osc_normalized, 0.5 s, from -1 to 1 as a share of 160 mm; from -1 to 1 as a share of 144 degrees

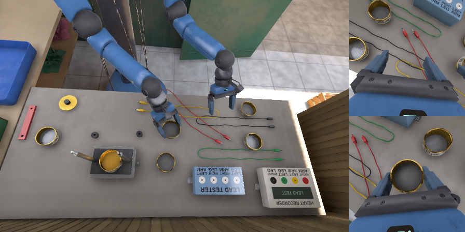R 631 111 60, 57 24 -79, 39 -92 -1, 81. L 612 356 104, 58 1 -81, 2 -100 0, 94. Camera 835 -9 780, -33 20 -92, 29 95 10

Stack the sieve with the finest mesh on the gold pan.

[0.003, -0.667, 0.303, -0.001, -0.002, -0.119, -0.50, 0.000, -0.001, 0.000, 0.000, 0.000, 0.000, -1.00]
